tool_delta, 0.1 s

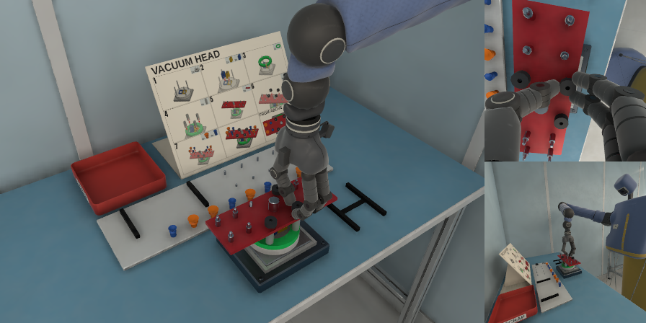R 110 609 627, 2 100 -1, 62 -2 -78, 14, tips 0 -19 176, 15 19 178, -15 17 178. Base. Camera 755, 0 63 78, 100 0 0

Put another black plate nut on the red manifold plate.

R501500500500499547486t500507497i500494498m500494498 B500500500
